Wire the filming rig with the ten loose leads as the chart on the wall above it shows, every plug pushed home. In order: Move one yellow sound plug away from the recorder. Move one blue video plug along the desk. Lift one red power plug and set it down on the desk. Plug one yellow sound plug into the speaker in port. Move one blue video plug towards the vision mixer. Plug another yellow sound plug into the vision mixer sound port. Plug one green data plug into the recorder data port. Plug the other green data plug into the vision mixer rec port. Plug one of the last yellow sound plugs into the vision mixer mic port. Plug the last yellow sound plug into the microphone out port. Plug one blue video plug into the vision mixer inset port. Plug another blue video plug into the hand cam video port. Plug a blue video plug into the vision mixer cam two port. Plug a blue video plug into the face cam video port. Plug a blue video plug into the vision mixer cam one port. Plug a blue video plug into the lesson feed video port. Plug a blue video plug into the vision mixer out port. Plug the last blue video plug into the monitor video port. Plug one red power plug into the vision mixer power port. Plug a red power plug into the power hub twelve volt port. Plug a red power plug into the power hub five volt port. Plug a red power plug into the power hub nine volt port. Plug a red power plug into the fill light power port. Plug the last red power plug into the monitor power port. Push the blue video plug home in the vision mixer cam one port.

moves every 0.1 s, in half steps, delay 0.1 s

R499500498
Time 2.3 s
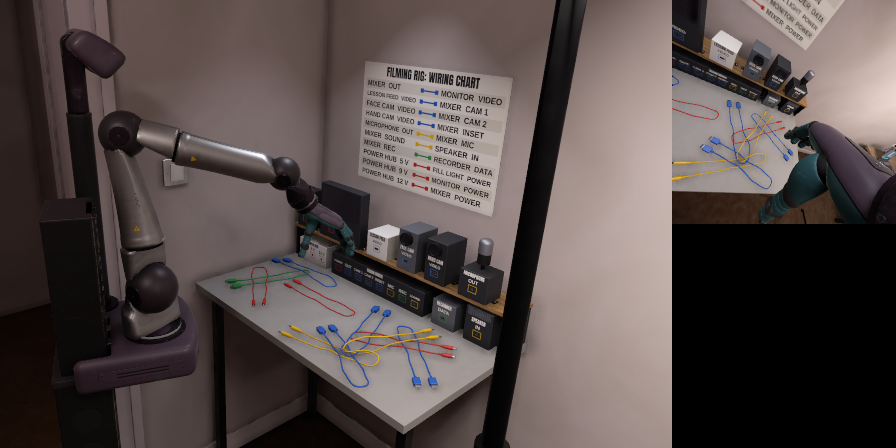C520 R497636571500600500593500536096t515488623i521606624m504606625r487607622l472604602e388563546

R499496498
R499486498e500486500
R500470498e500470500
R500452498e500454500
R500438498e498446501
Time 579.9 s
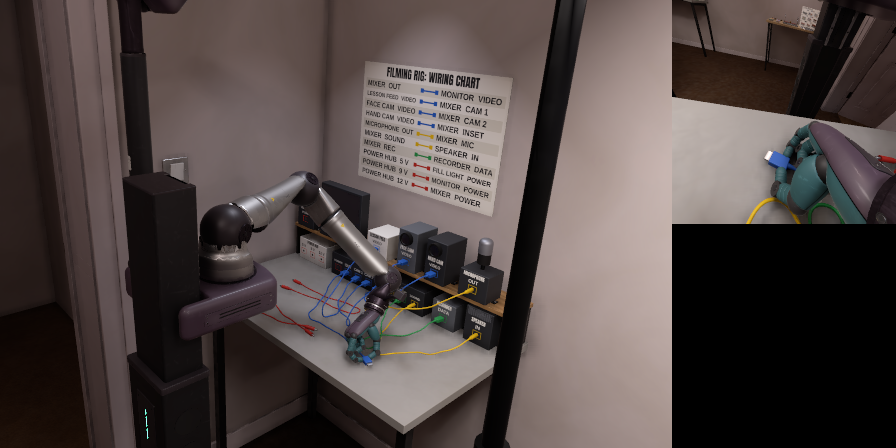C520 R528716572518591464410500456006t519532607i518562609m506545563r490542556l480538554e480613627

R495382521496492507500
R494352534496488509500
R489332545493486513500
R486322552491482514500
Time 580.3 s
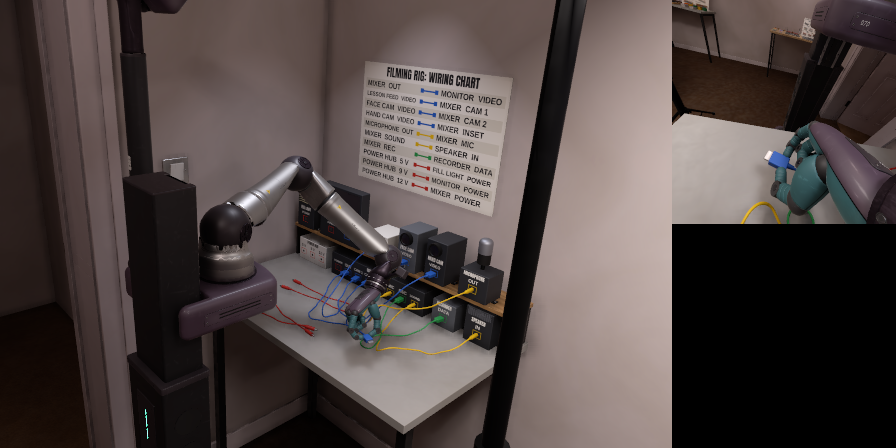C520 R527698576516591463412496453006t519532607i518562609m506545563r490542556l480538554e475603628

R476336568485474519500
R463358586480466522500
R446396615476452525500
R431430638469438526500
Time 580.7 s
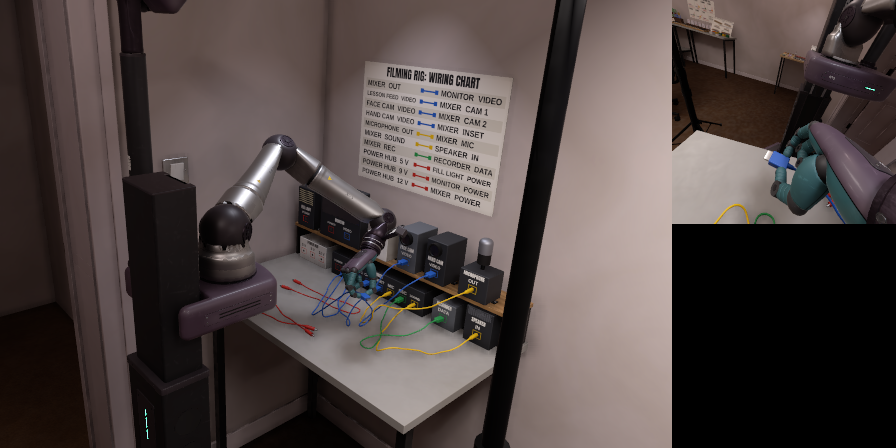C520 R523673587513590459421484441006t519532607i518562609m506545563r490542556l480538554e463588628

R414460655468426521500
R404478662472416516500
R398492665481408510500
R396498665493402504500
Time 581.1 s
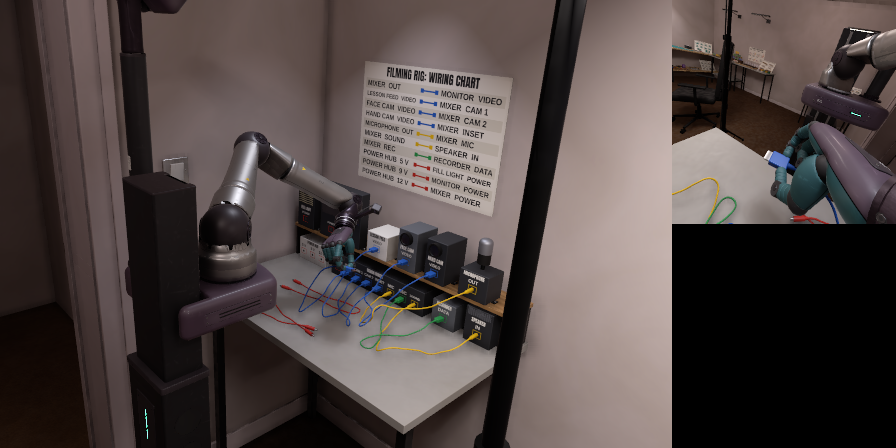C520 R511666611521585451451466420006t519532607i518562609m506545563r490542556l480538554e444588632

R397502661508394502500
R399504659522390503500
R410510656533388508500
R429516654538392511500
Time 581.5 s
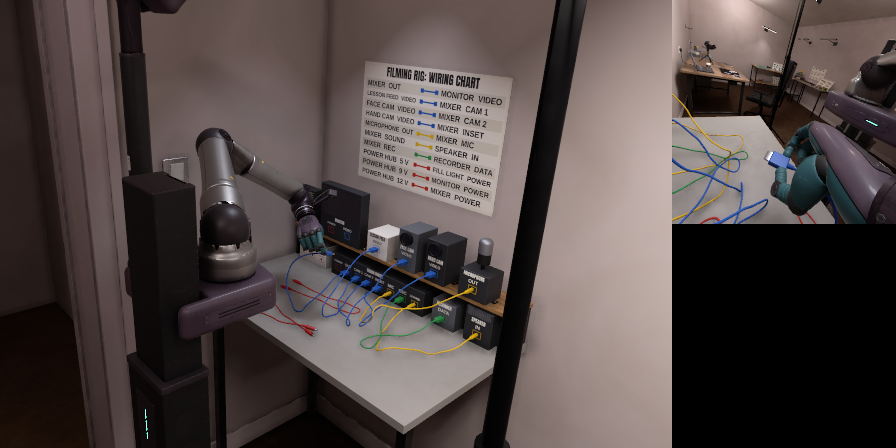C520 R496667637542587473502469405006t519532607i518562609m506545563r490542556l480538554e419586628

R464526654540402515500
R501534654535416518500
R540540655529434517500
R567544651523448516500
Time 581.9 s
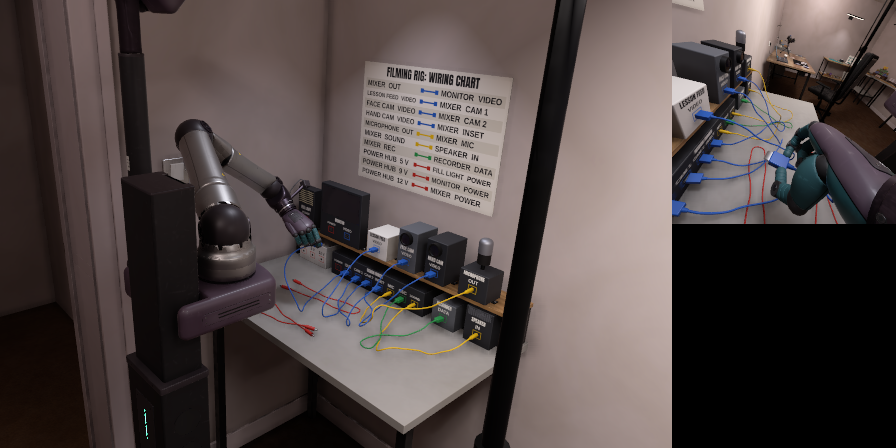C520 R491671662538592511551489415006t519532607i518562609m506545563r490542556l480538554e408579621

R578540633518462512500
R577532610512472509500
R562520578509482506500
R544510547
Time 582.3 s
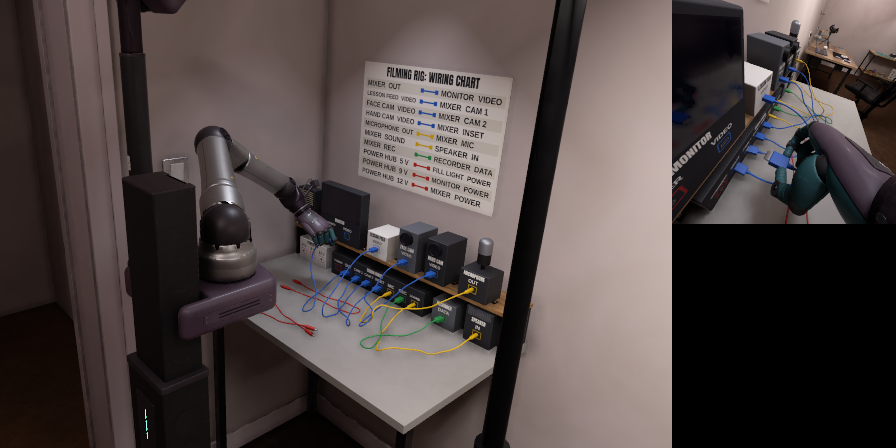C520 R501677684528592526569500427006t519532607i518562609m506545563r490542556l480538554e418584628

R526504522
R515500508
hold
hold
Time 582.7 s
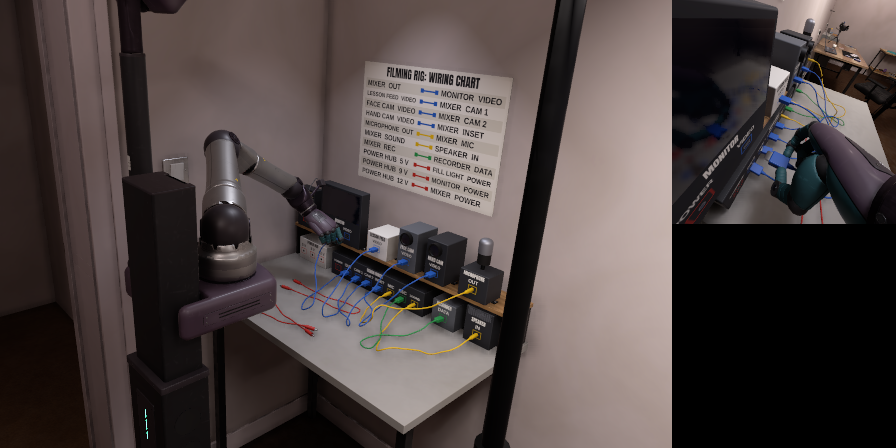C520 R505678689526592529571502429006t519532607i518562609m506545563r490542556l480538554e424587630

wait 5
R501498496
hold
hold
R506496501502498499500
R512496509
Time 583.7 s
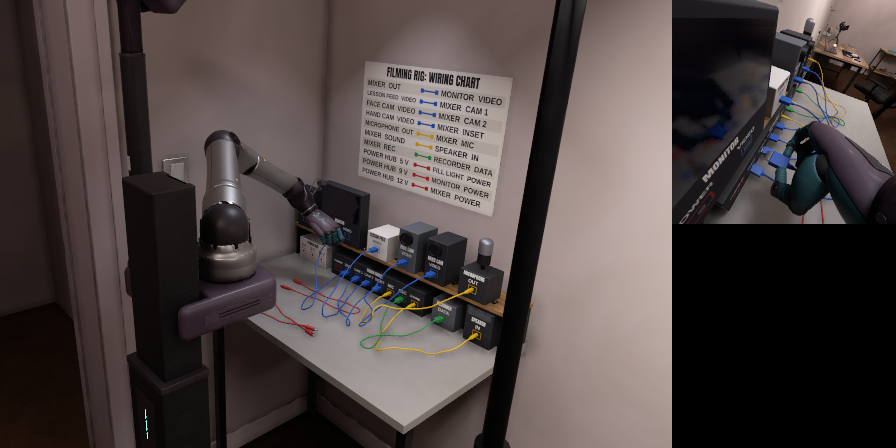C520 R506679689526592529571502429006t519532607i518562609m506545563r490542556l480538554e425588630

R524496520505498497500
R530496528505498495500
R530496528
R526496522503502497500
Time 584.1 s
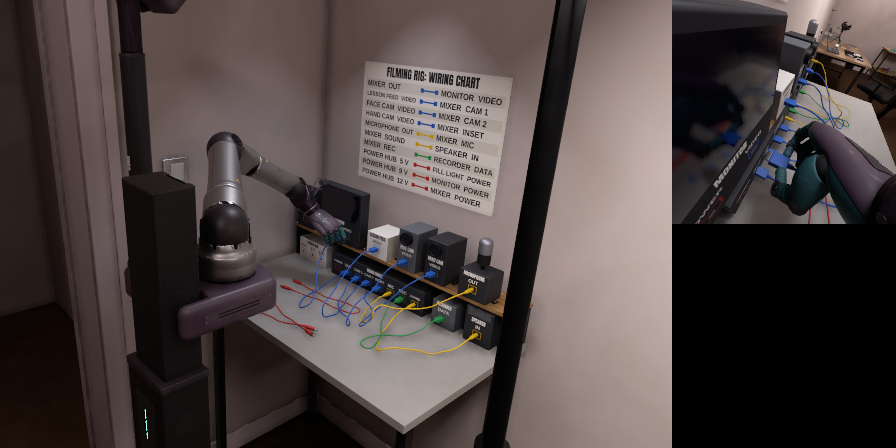C520 R508678691527591531571502430006t519532607i518562609m506545563r490542556l480538554e426589631

R517496514
R510496509502504500500
hold
hold
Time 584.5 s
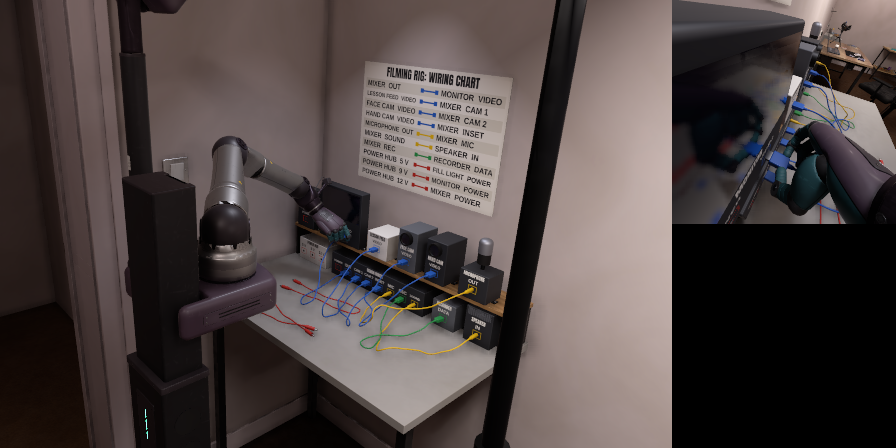C520 R512678695529591531571502429006t519532607i518562609m506545563r490542556l480538554e429592632

R504498501
hold
hold
hold
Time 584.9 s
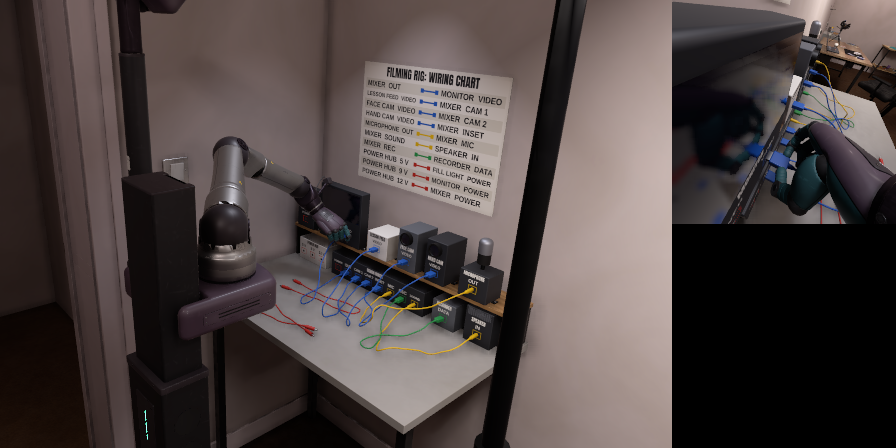C520 R512678695529591531570502429006t519532607i518562609m506545563r490542556l480538554e430592632

R503496503500508500500
R504496507500514500500
R509494512500520500500
R513494515500520500500
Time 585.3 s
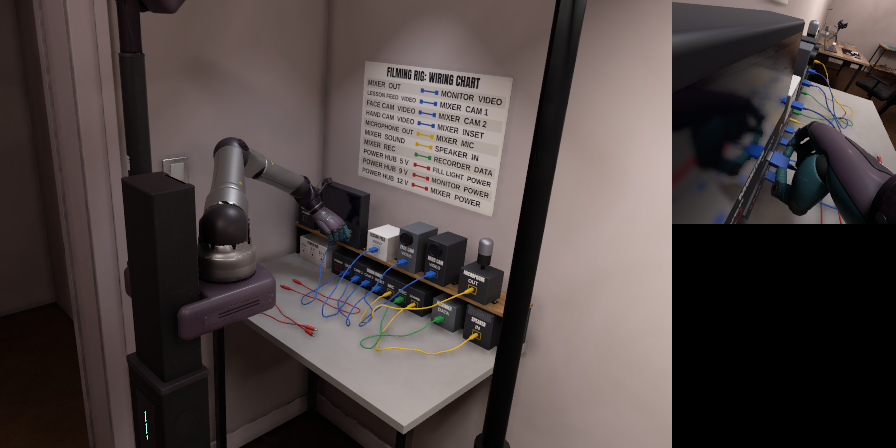C520 R512678695530591530568502427006t519532607i518562609m506545563r490542556l480538554e431593633

R515492516
R517492514502510500500
R516492512
hold
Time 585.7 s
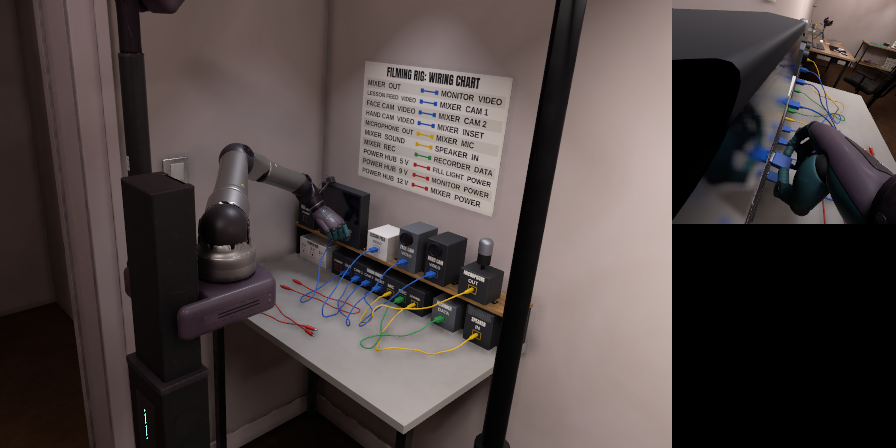C520 R513678696532591527561502421006t515533606i517563609m506545563r490542556l480538554e434597634

hold
hold
hold
hold
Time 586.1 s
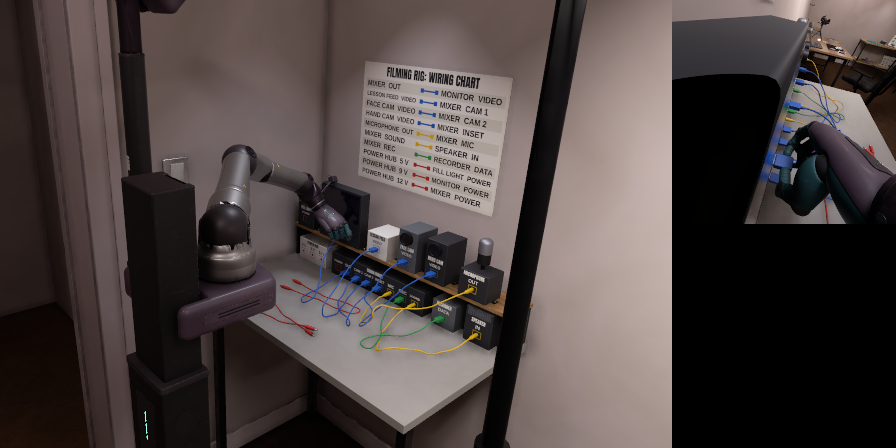C520 R514677697533591527559502420005t514534606i518564610m506545563r490542556l480538554e436598634

R505496505
hold
R506498508
hold
hold
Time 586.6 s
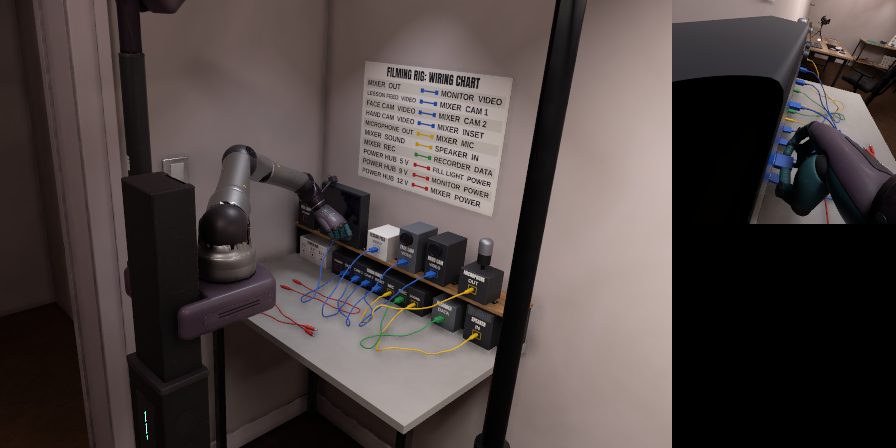C520 R514677697533591527559502420005t514534605i518564610m506545563r490542556l480538554e436598634

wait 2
R507498506500498500500
R508498508
hold
R507498506
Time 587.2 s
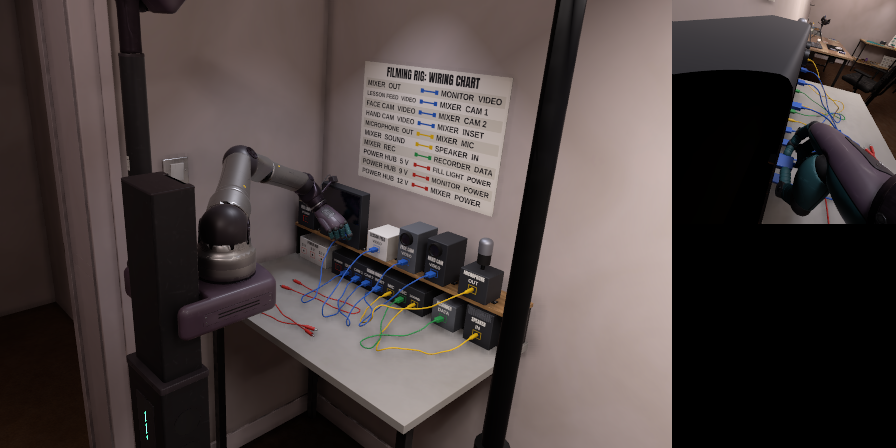C520 R514677697533591527559502420005t514534605i517564610m506545563r490542556l480538554e436599634

R504498501
R499498496502500500500
R497498493
R498498491
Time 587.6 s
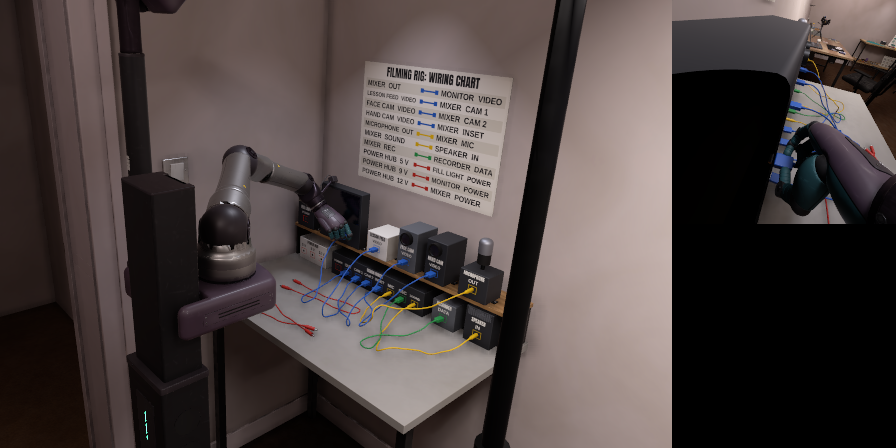C520 R514677697533591527560502420005t514534605i518564610m506545563r490542556l480538554e436598634

R498498491
hold
hold
hold
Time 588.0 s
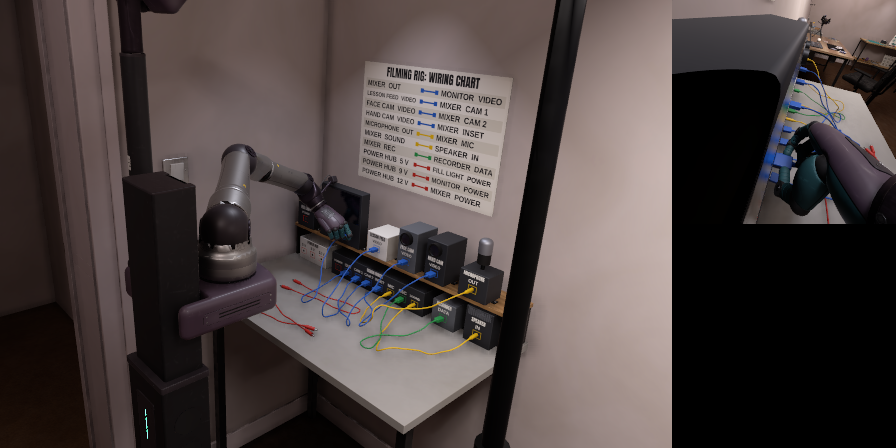C520 R514678697533591527560503420005t516534605i518564610m506545563r490542556l480538554e435597634

hold
Rt503515492i503482491l500500501
Rt500501500i500499500l500500501
Rt500498500i500502500l501500500
Rt500496500i500505500l501500500
hold
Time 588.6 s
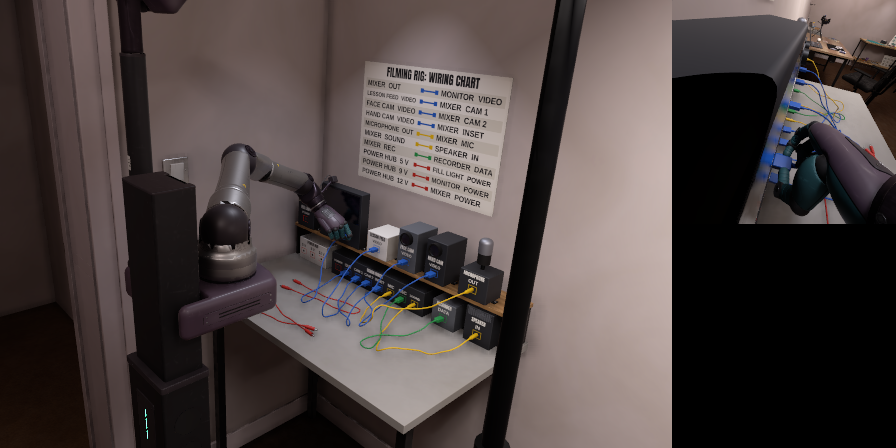C520 R514677697533591527560503420007t515532606i518564610m506545563r490542556l479538554e435597634

Rt500498499
Ri499501499m500500502r500499502l500500501
Rt501499500i499499498m500499506r500497503l500500503
Rr500499506
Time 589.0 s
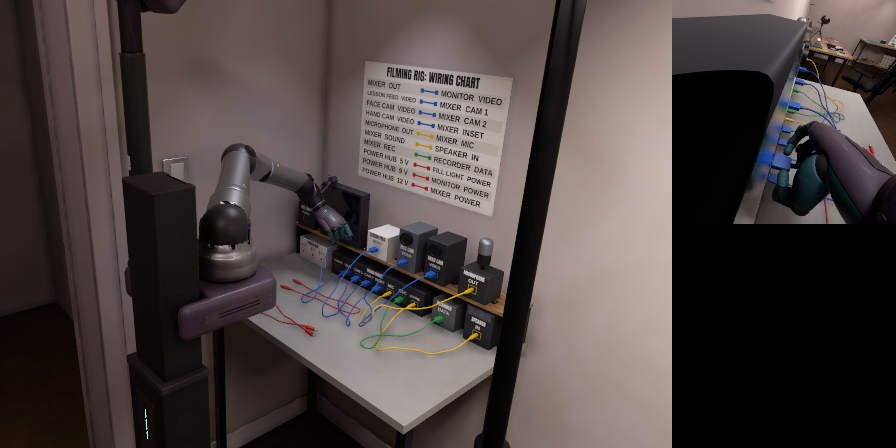C520 R514677697532591527559503420012t516529605i518568610m506545563r490542557l479538554e435597634

Rt501499501i500498499m500500506r500499504l500500503
Rm500500506r500500503l500501503
Rt501500501r500500502
Rr500500502
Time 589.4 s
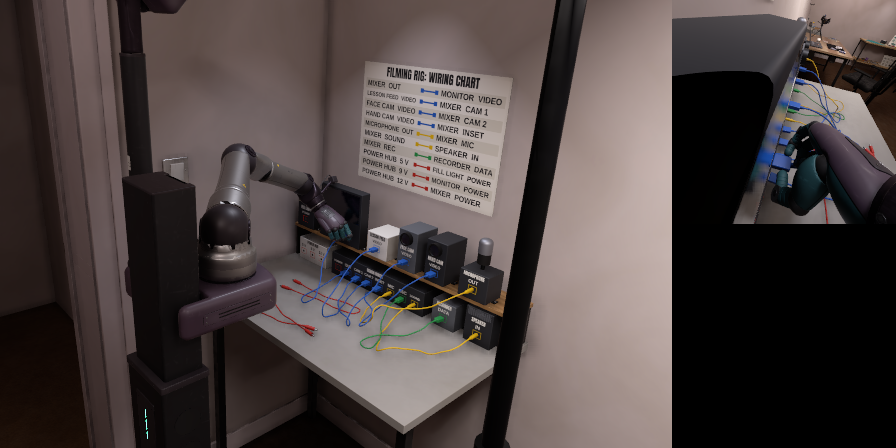C520 R514677697532591527559503420012t516528606i517566608m506544571r491540562l479538558e435597634

Rr500500502
Rm500500501r500500502
R499496496
R497492495r499500502
R489484487
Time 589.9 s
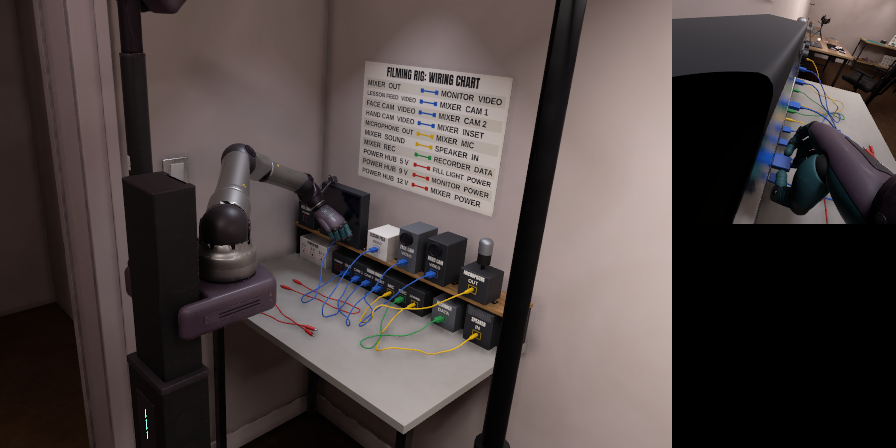C520 R514677697532591527559503420011t517528607i517566608m506543574r491540565l479539559e435597634

R478472478r500500501
R465466465499492504500
R452464452500482510500
R441474443499462520500
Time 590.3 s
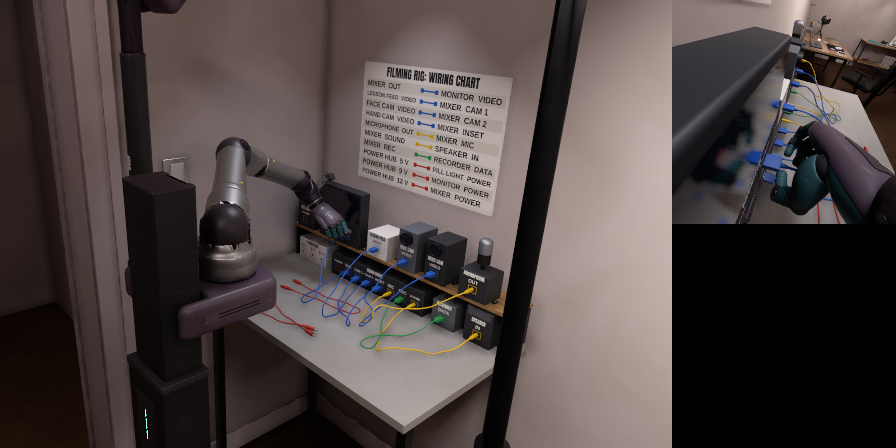C520 R510674694531591528561503421011t517528607i517566608m506543574r490540566l479539559e431593633

R437490438498442534500
R436508440493424546500
R439522445490412553500
R440530451485406554500
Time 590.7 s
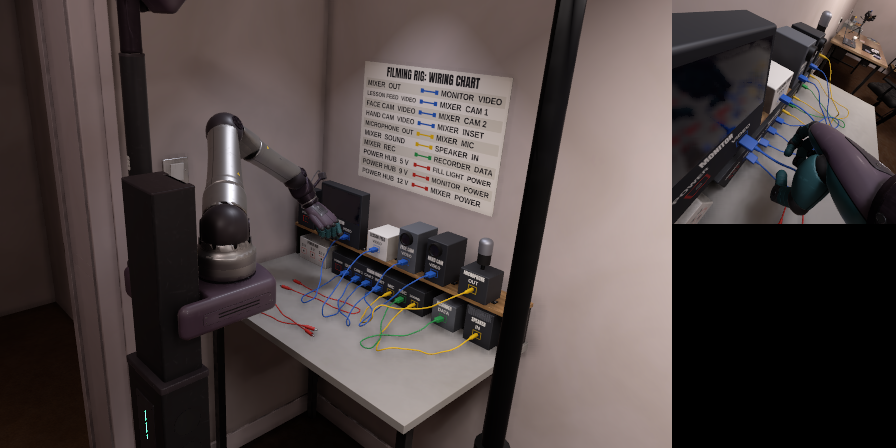C520 R500673685505595531580515442011t517528607i517566608m506543574r490540566l479539559e427575625

R441534455482404551500
R443534462484402543500
R446534467490402533500
R452534470505402522500
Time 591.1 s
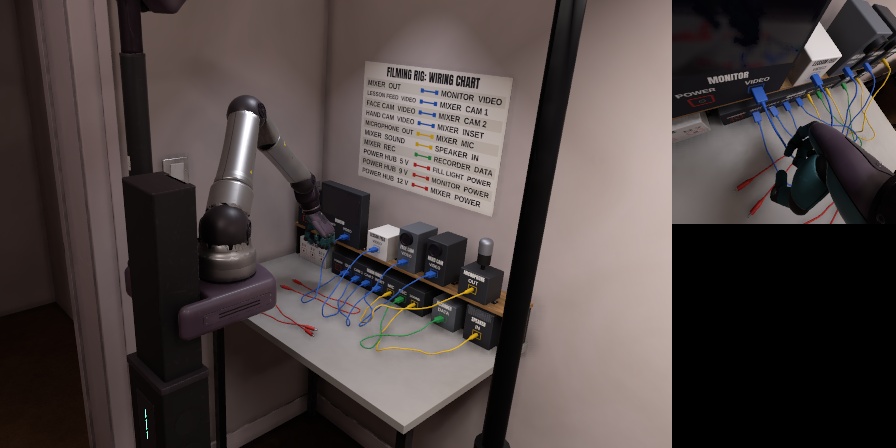C520 R489679678467593515592535485011t517528607i517566608m506543574r490540566l479539559e443562617

R457536473521400515500
R463538475534402514500
R466540478540404515500
R472544487545414511500
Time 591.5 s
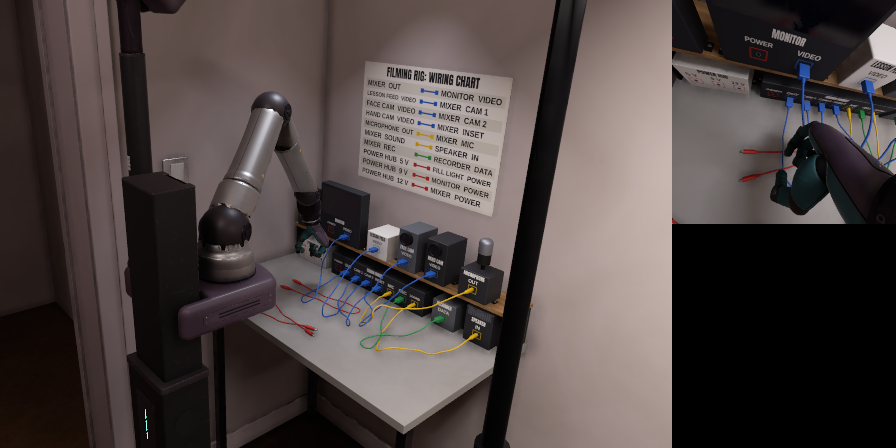C520 R482685674454589502583542537011t517528607i517566608m506543574r490540566l479539559e460558611

R478554497548432499500
R487566511551456485500
R495580521552484471500
R499580522547504466500
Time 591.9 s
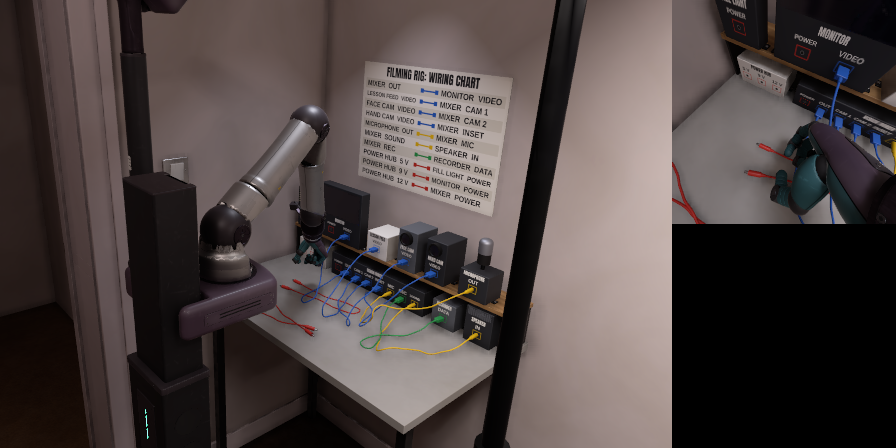C520 R479694674454588506564528572011t517528607i517566608m506543574r490540566l479539559e484564603

R504570517538514468500
R506548512528514476500e450548566
hold
R504512501508504492500
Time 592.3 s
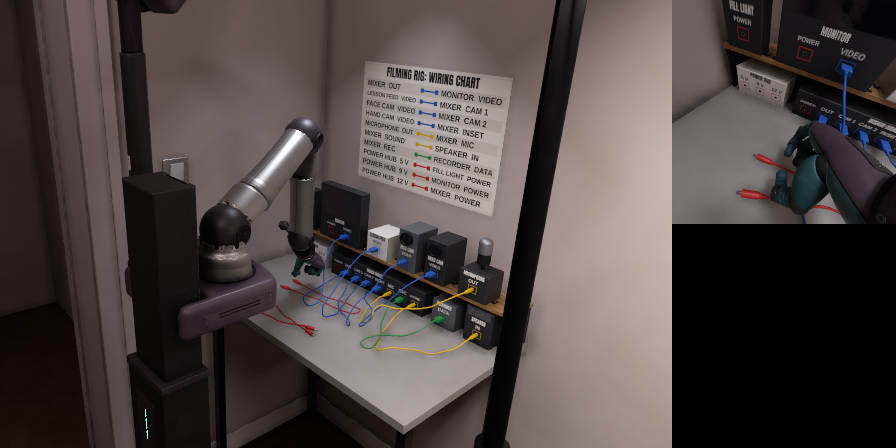C520 R480704678469591526570503572011t517528607i517566608m506543574r490540566l479539559e481573613

hold
hold
hold
hold
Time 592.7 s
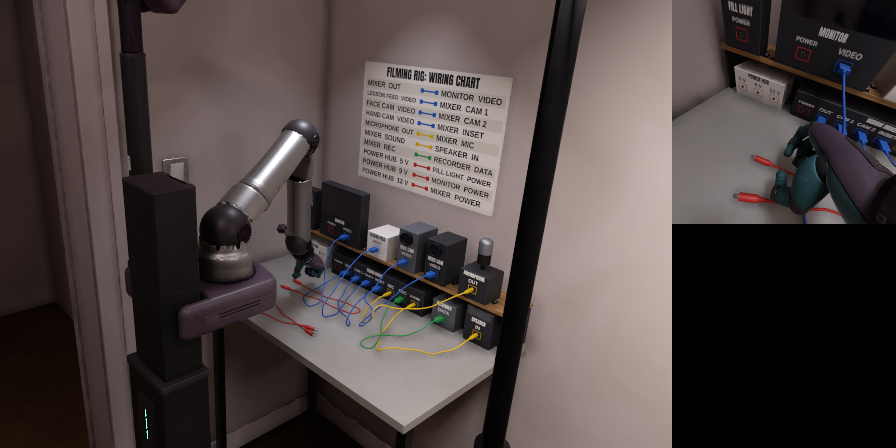C520 R480705678471591528570500571011t517528607i517566608m506543574r490540566l479539559e478575616

R501498496
R501498494 B501501500
R504498493 B501502500
R504498493 B500504500
R507498489 B500505500
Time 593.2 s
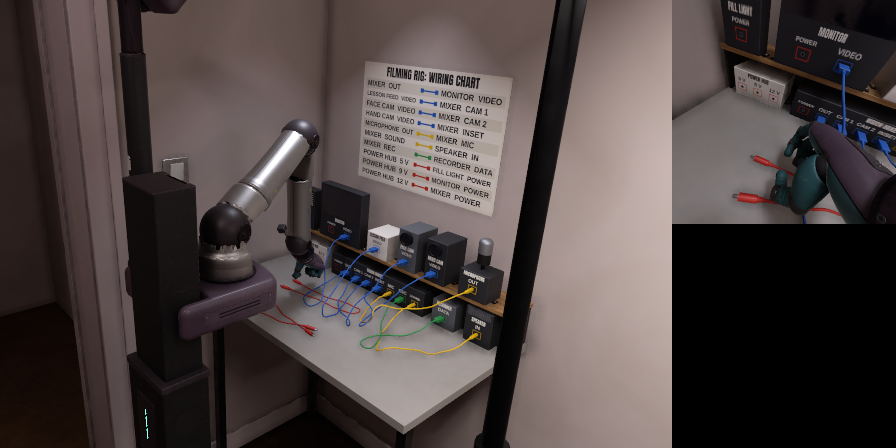C520 R481705679471591529570500571011t517528607i517566608m506543574r490540566l479539559e478575616

R507498487 B500506500
R512498484 B500507500
R514500483 B500508500
R515498481 B500509500
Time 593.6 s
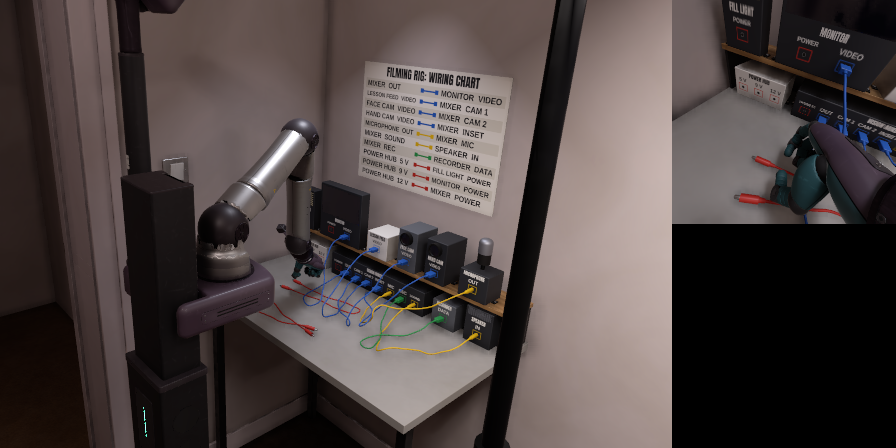C520 R480705679471591529570500571011t517528607i517566608m506543574r490540566l479539559e478575617

R517498479 B500510500
R520498476 B500511500
R522498474 B500511500
R523498472 B500512500
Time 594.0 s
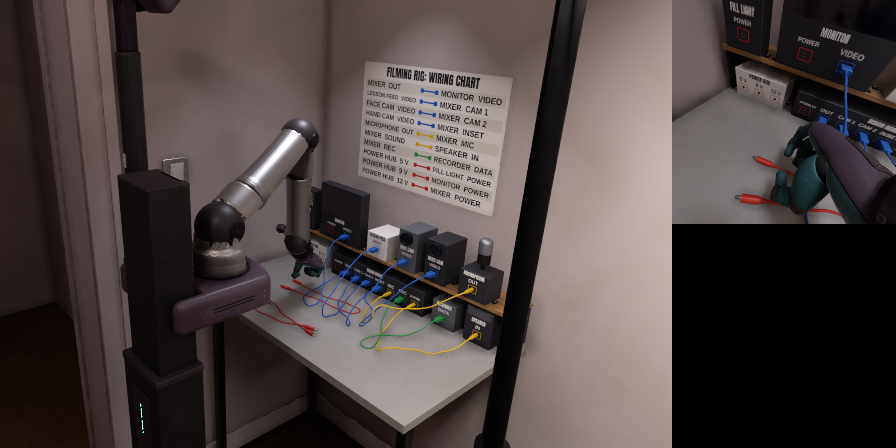C520 R480705679471591529570500571011t517528607i517566608m506543574r490540566l479539559e478575618

R523498471 B500513500
R523498471 B500515500
R526500469 B500515500
R528498468 B500516500
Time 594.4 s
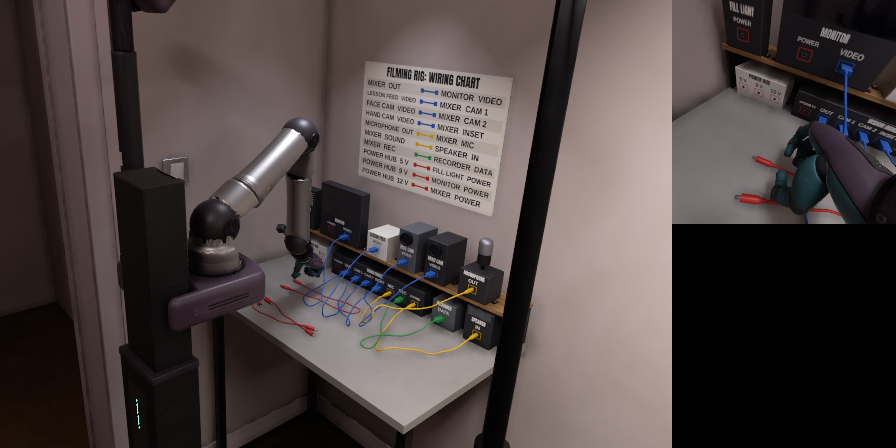C520 R480705679471591528570500571011t517528607i517566608m506543574r490540566l479539559e478574620

R531498466 B500516501
R529498464 B500516501
R529498464 B500517500
R531498462 B501517500
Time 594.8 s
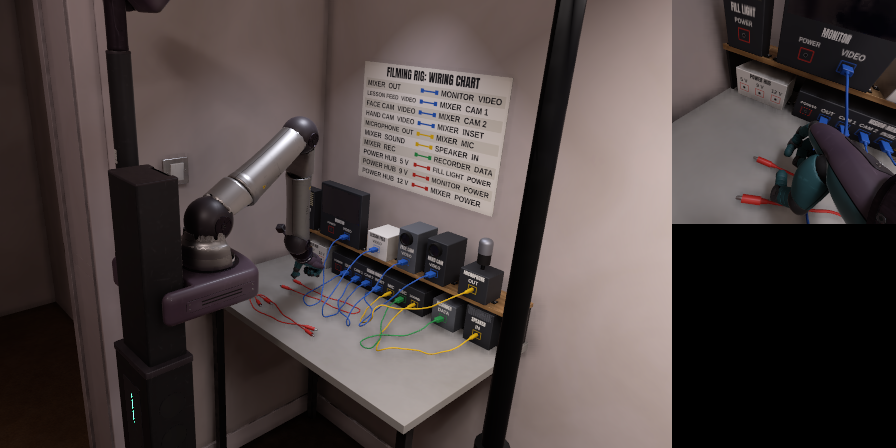C520 R479705680471591528570500571011t517528607i517566608m506543574r490540566l479539559e478574621

R531498464 B501518500
R533500463 B500518500
R533500463 B500518500
R531498462 B500517500
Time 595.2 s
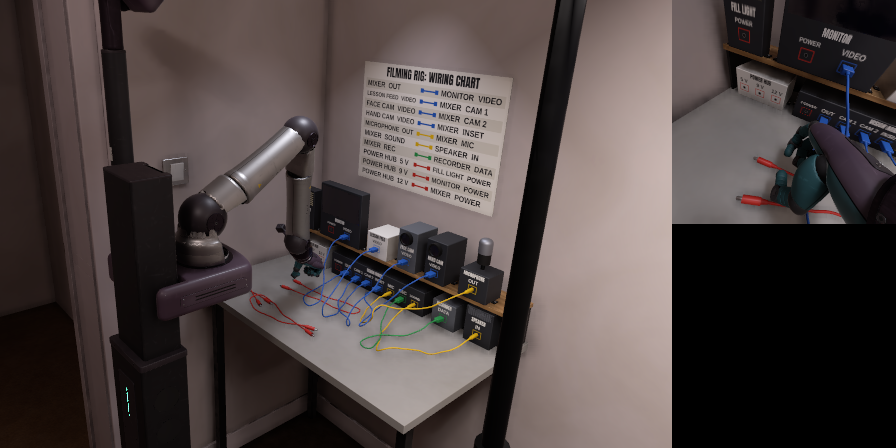C520 R479705680471591528570500571011t517528607i517566608m506543574r490540566l479539559e477574622

R531498462 B500517500
R531498462 B500518500
R531498462 B500518501
R531500464 B500517500
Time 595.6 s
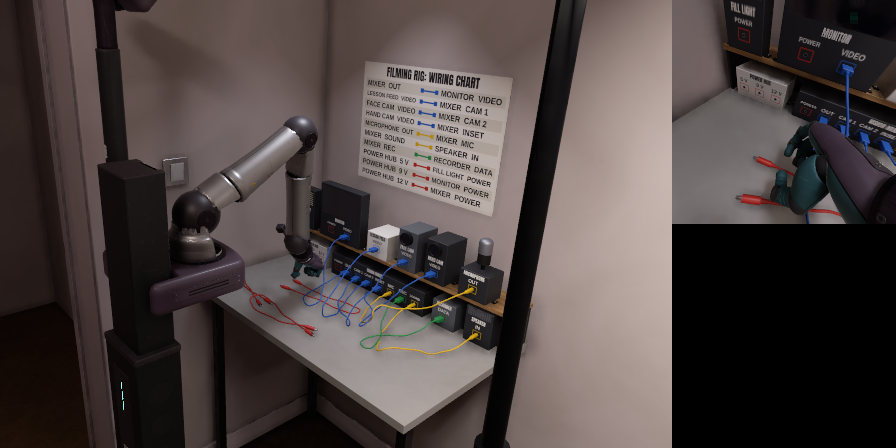C520 R479705679471591529570500571011t517528607i517566608m506543574r490540566l479539559e477574622

R531500464 B500517500
R529498464 B501516500
R529498466 B501516500
R528498468 B500515500
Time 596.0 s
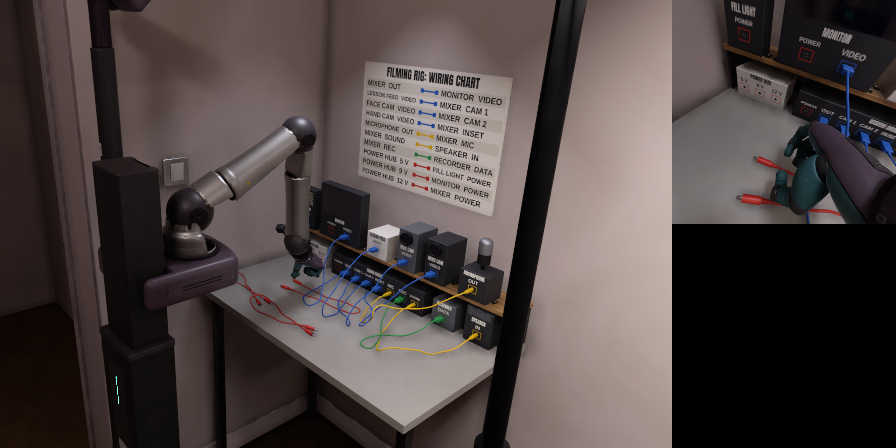C520 R479705680471591528570500571011t517528607i517566608m506543574r490540566l479539559e476574622

R528498468 B500515500
R524498469 B500514501
R523500471 B500513500
R523500472 B500512500
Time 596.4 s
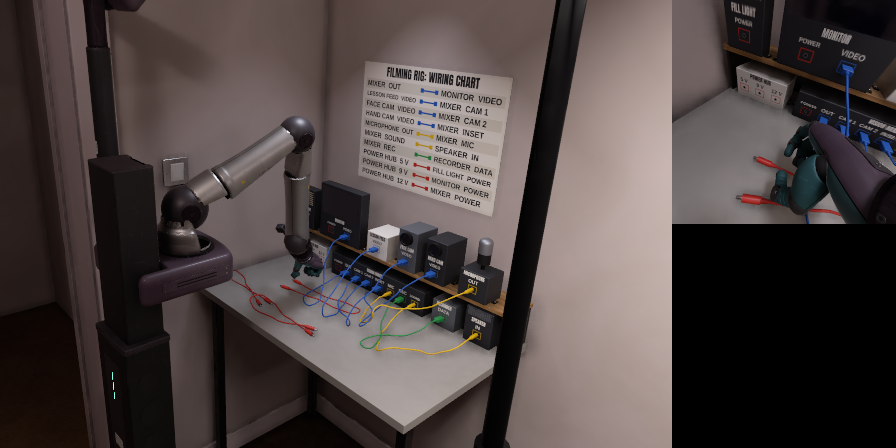C520 R479705679471591528570500571011t517528607i517566608m506543574r490540566l479539559e475574621

R522498474 B500511500
R520498476 B500510500
R517498479 B500509500
R515500481 B500509500
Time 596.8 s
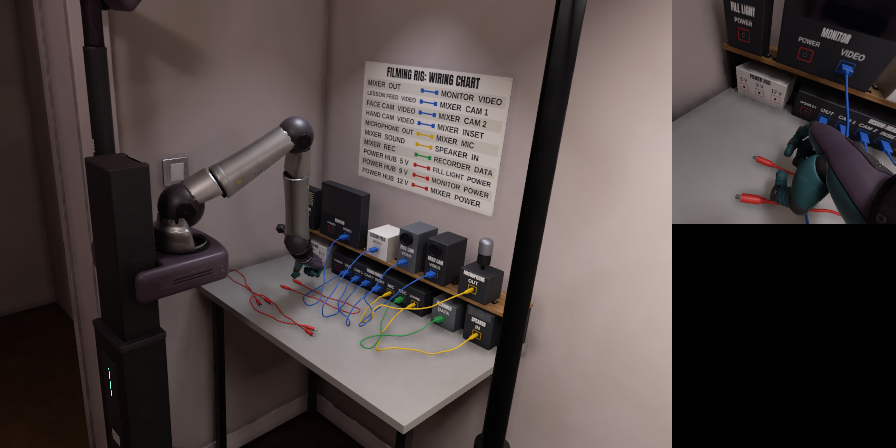C520 R480705679471591528570500571011t517528607i517566608m506543574r490540566l479539559e474574620

R512500482 B500508500
R512500484 B500506500
R509498486 B500505500
R507498489 B500504500
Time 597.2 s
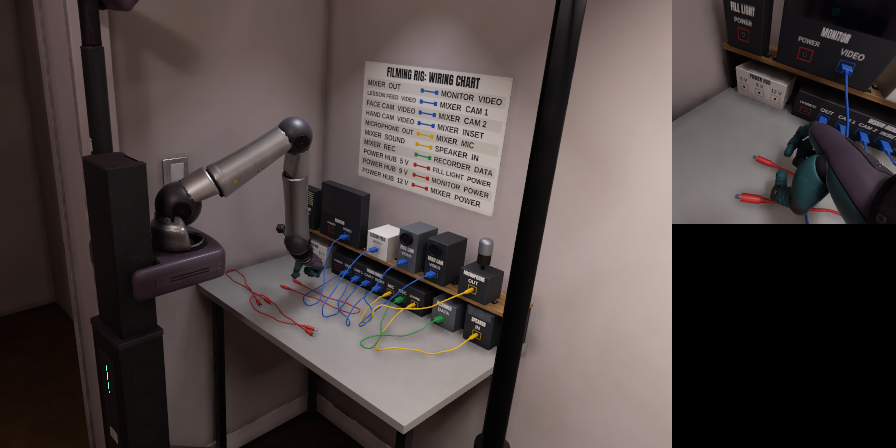C520 R480705679471591528570500571011t517528607i517566608m506543574r490540566l479539559e474575620

R504498493
R503498495 B500501500
hold
hold
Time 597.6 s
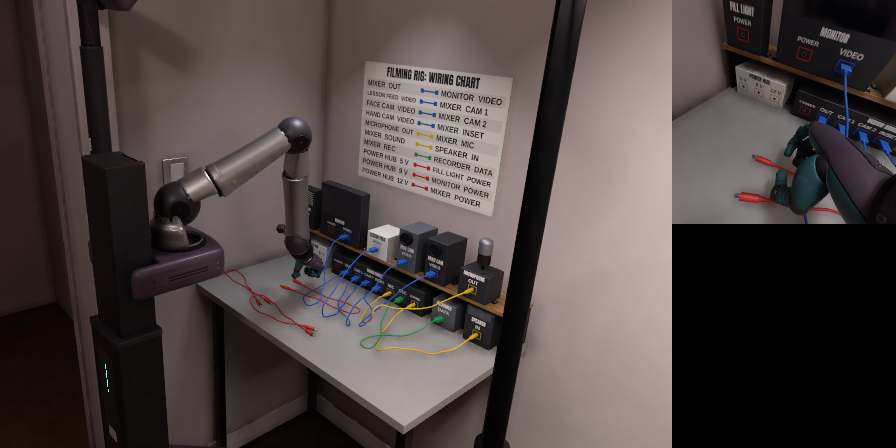C520 R480705679471591528570500571011t517528607i517566608m506543574r490540566l479539559e474575619

hold
R497504505
R493512513
R486524525
R481534537
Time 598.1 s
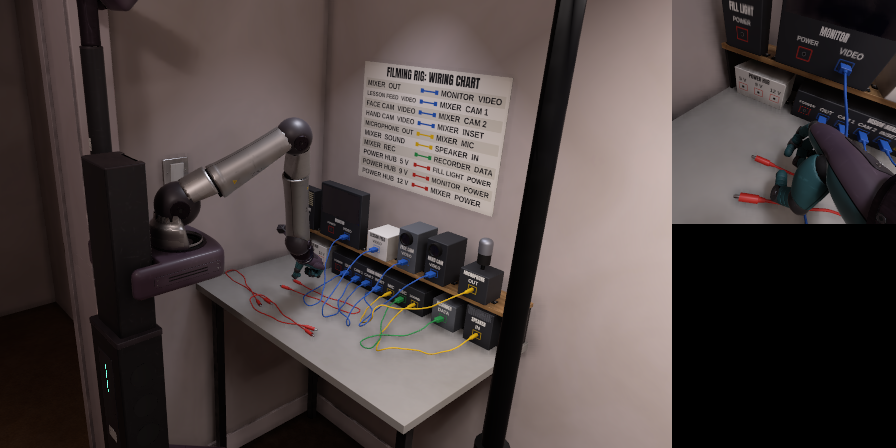C520 R480706679471591528570500571011t517528607i517566608m506543574r490540566l479539559e474575620

R479540538
R482544535
R487540522
R493536513
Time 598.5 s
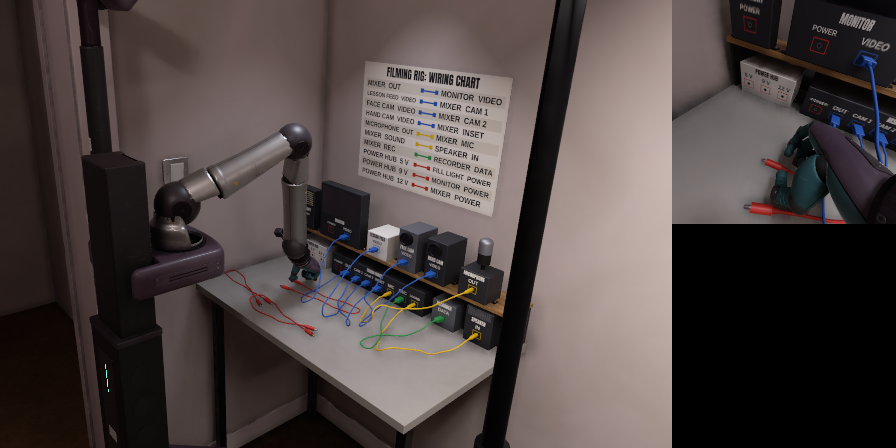C520 R477711685471591528570500571011t517528607i517566608m506543574r490540566l479539559e473581626

R497526503
R498518500
hold
hold
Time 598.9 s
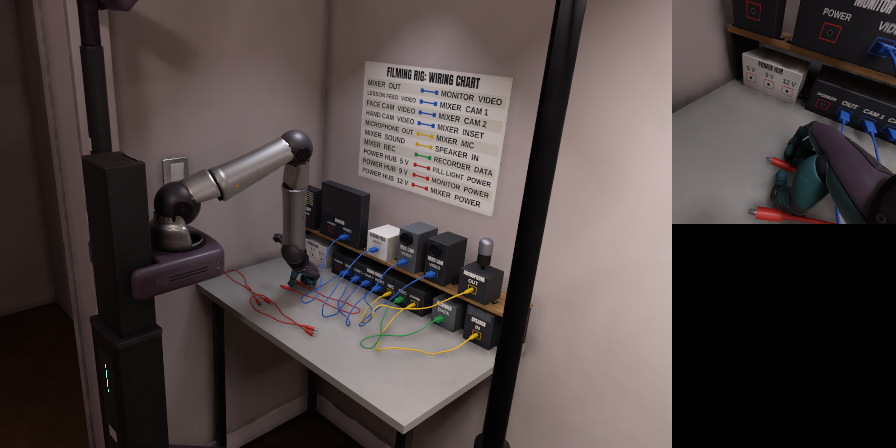C520 R476716686471591528570500571011t517528607i517566608m506543574r490540566l479539559e474585629

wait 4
R498500500
R498500501
hold
hold
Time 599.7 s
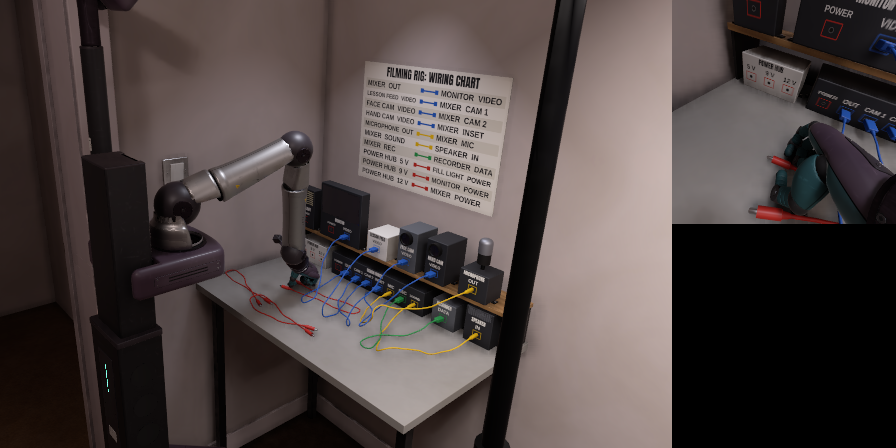C520 R476717686471591528570500571011t517529607i517566608m506543574r490540566l479539559e474586630

hold
Rt500505500i501494500
R499500498
R499502498i501494500
Ri501494500
